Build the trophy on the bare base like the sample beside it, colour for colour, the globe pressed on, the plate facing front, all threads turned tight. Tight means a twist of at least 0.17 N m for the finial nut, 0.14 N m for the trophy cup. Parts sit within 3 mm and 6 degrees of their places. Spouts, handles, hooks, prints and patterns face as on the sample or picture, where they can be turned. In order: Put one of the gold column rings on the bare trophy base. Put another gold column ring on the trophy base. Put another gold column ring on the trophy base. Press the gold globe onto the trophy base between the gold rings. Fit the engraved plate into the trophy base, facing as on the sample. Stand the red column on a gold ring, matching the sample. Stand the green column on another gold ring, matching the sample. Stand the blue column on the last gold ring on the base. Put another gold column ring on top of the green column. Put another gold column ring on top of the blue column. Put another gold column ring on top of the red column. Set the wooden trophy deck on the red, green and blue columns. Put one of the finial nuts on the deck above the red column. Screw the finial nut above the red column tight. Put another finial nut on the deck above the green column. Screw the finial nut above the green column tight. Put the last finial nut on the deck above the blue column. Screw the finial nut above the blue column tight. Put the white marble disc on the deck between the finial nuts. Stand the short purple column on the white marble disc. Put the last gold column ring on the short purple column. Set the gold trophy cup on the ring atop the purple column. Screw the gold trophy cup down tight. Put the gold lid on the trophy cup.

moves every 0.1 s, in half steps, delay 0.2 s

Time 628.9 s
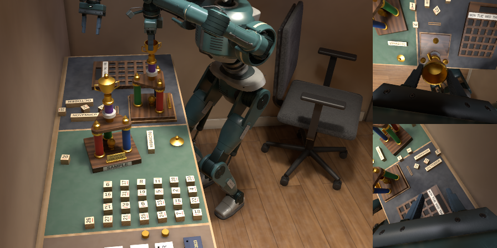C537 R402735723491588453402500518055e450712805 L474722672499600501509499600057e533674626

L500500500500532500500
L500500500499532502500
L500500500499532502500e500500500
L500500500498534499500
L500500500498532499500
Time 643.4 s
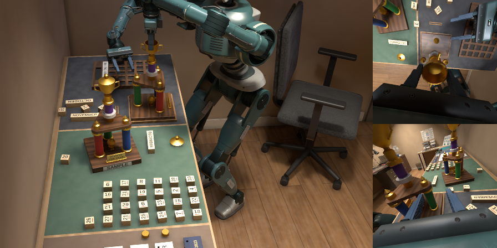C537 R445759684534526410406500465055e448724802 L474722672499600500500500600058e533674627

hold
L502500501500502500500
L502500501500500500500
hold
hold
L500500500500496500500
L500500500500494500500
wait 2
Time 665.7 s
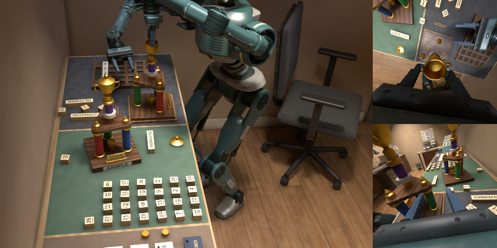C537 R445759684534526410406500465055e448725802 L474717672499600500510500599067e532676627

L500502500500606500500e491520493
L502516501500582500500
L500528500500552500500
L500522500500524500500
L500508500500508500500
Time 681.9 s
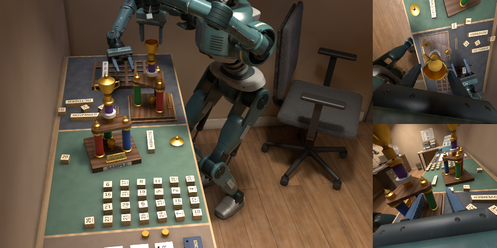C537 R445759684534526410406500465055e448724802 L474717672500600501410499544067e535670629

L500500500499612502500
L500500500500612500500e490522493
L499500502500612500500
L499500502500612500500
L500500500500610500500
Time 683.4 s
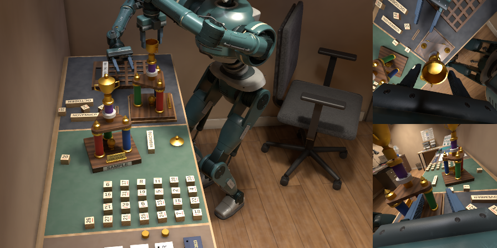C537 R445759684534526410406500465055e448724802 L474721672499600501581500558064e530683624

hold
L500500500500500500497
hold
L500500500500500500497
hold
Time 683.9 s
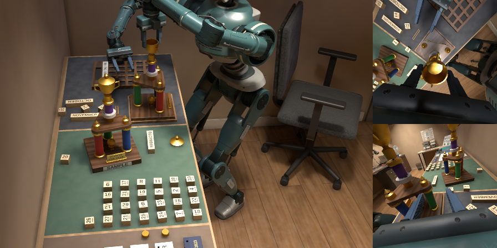C537 R445759684534526410406500465055e448724802 L474721672499600501581500558058e530683624

L500500500500492500497e504492501
L500500500500456500500e508484502
L500500500500418500497
L500500500500398500500
L500500500500394500500
L500500500501392498500
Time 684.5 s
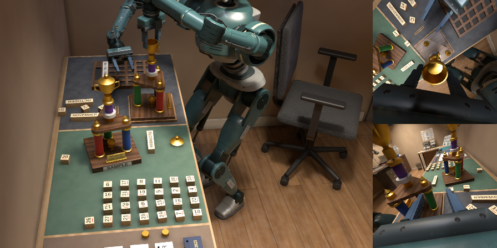C537 R445759684534526410406500465055e448724802 L474721672499600500552500585058e531679625

L502500501501392498500
L502500501500394500500e515470513
L500500500500394500500
L500500500501394498500
L500500500501394498500
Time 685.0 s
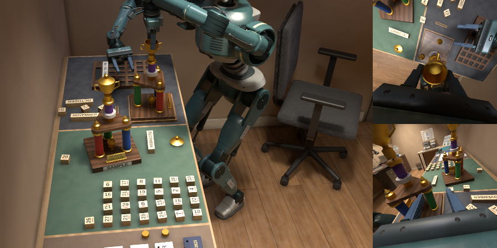C537 R445759684534526410406500465055e448725802 L474721672499600501449499586058e535672628

L500500500500392500500
L500500500498392499500
L500500500499392498500
L500502500501394498500e516468525
L500502500501394498500
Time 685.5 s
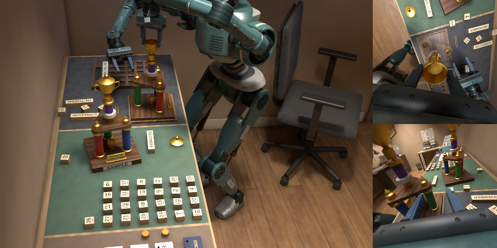C537 R445759684534526410406500465055e448725802 L474721672499600501400499505058e538665632

L500500500499402498500
L500500500499436498500
hold
L500500500500496500500
hold
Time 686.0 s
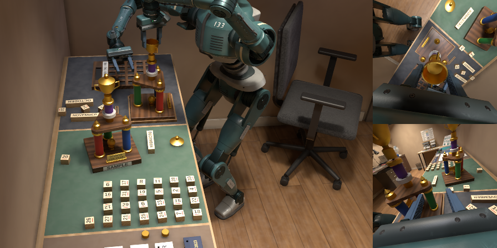C537 R445759684534526410406500465055e448724802 L474721672499600500419500442058e540659638

hold
L500500500500500500509
hold
hold
hold
L500498500500504500500
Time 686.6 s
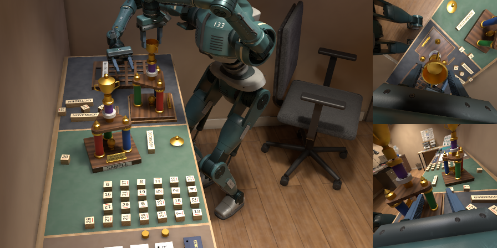C537 R445759684534526410406500465055e448724802 L474721672499600500419500441067e541659638

L500486500500516500500
L500474500500534500500
L500478500500566500500
L500492500500596500500
L501500498500608500500
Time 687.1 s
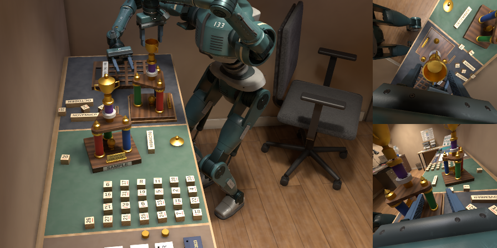C537 R445759684534526410406500465055e448724802 L474717673499600500406499465067e540660637

L500500500500610500500
L500500500500612500500
L500500500500612500500
L500500500500610500500
L500500500500610500500
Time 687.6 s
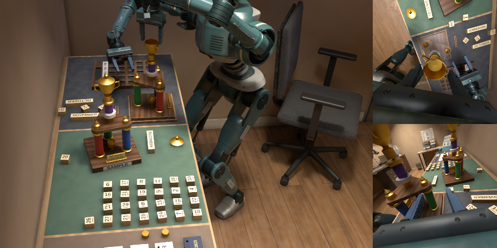C537 R445759684534526410406500465055e448724802 L474717672499600500421499561067e536668630

L500500500500610500500
L499500502502610501500e488522490
L499500502502610501500
L500500500500610500500
L500502500499612502500
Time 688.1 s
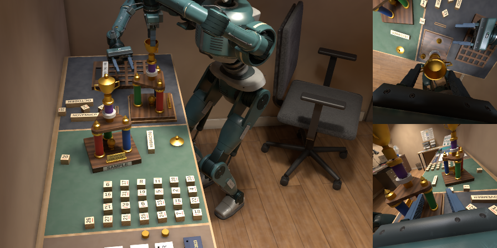C537 R445759684534526410406500465055e448724802 L474717672500600501500499600067e532675627

L500504500499606502500
L500516500500582500500
L500526500500552500500
L500522500500526500500
L500508500
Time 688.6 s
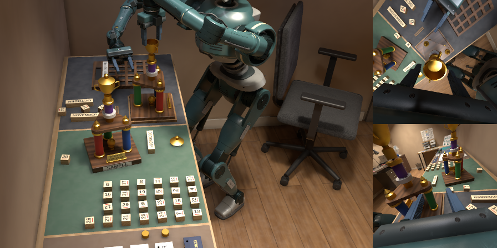C537 R445759684534526410406500465055e448724802 L474720672499600501579500561067e529682624

hold
L500500500500498500497
L500500500
L500500500500500500497
hold
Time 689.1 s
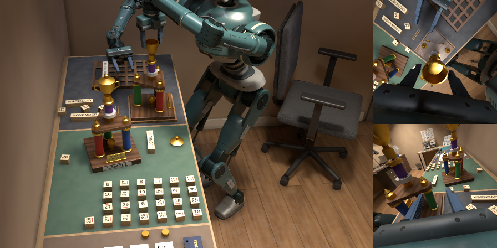C537 R445759684534526410406500465055e448724802 L474721672499600500581500558064e529683624

L500500500500500500497
hold
L500500500500500500497
hold
L500500500500492500497
L500500500500456500500
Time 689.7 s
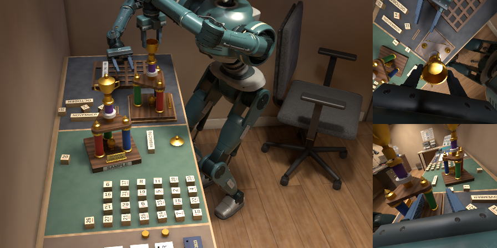C537 R445759684534526410406500465055e448724802 L474721672499600500581500558058e529683624

L500500500500418500497
L500500500500398500500e512472508
L500500500501392498500
L500500500501392498500
L500500500500392500500
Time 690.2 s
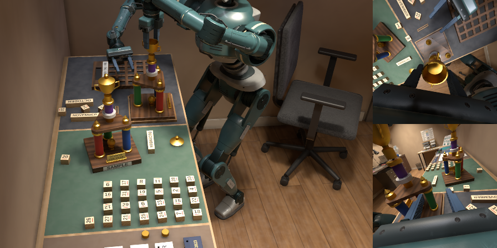C537 R445759684534526410406500465055e448724802 L474721672499600500535500594058e532678625

L500500500500394500500
L500500500501394498500
L500500500501394498500
L500500500500394500500
L500500500498392499500e515468519
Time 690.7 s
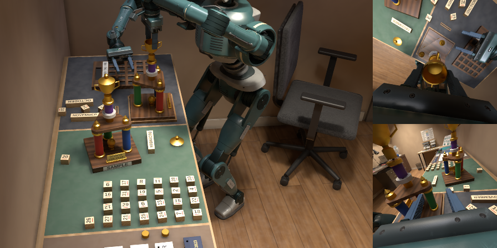C537 R445759684534526410406500465055e448724802 L474721672500600501441499581058e534672628

L500500500498392499500
L500500500500394500500
L500500500501394498500
L500500500501394498500
L500500500500400500500
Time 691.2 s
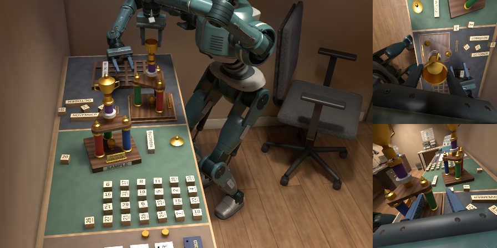C537 R445759684534526410406500465055e448724802 L474721672499600501401499486058e538664633

L500500500498436499500
L501500498500476500500
L501500498
hold
hold
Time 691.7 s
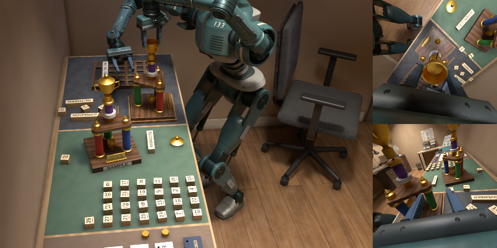C537 R445759684534526410406500465055e448724802 L474721672499600501419500442058e540661636

hold
L500498500
L500496500
L500496500
L500496500
L500496500
hold
